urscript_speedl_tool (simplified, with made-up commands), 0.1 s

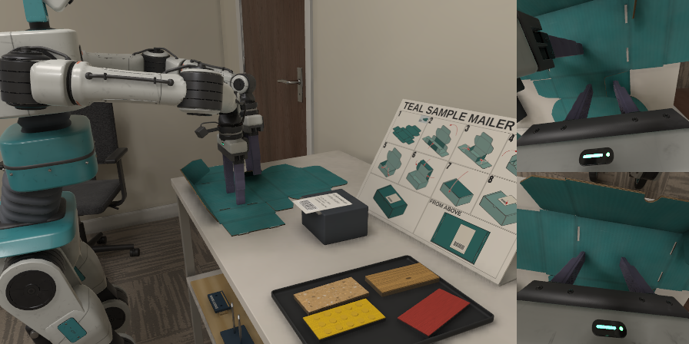R -88 448 1115, 0 100 0, -36 0 93, 84. L -37 417 1238, 6 99 -14, -35 15 92, 50. Base. Camera 462, -2 33 95, 100 5 0

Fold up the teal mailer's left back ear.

right: speedl(in_tool([0.000, 0.000, 0.000, 0.00, 0.00, 0.00]), a=5)
right: rq_move(87)
left: speedl(in_tool([0.003, -0.010, 0.050, 0.07, 0.03, 0.07]), a=5)
left: rq_move(155)
set_base([0.000, 0.000, 0.00])
